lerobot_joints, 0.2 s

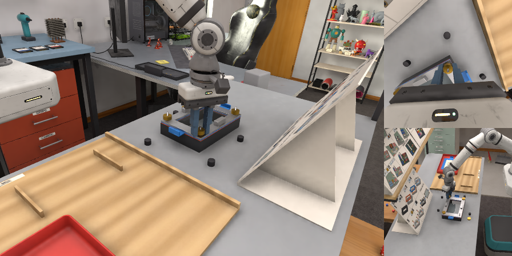R joints -26 49 85 0 46 59, 616 270 57, 0 0 -100, -54 -84 0, 22. Torso joints 569. Base. Camera 881 -238 369, -44 77 -47, 85 52 6
{"j1.pos": -26.0, "j2.pos": 49.1, "j3.pos": 85.3, "j4.pos": -0.1, "j5.pos": 45.7, "j6.pos": 58.7, "grip.pos": 20, "t1.pos": 568.9, "forward.pos": 0.0, "left.pos": 0.0, "turn_left.pos": 0.0}

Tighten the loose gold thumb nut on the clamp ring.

{"j1.pos": -26.0, "j2.pos": 49.0, "j3.pos": 85.4, "j4.pos": 0.0, "j5.pos": 45.6, "j6.pos": 88.1, "grip.pos": 12, "t1.pos": 568.9, "forward.pos": 0.0, "left.pos": 0.0, "turn_left.pos": 0.0}
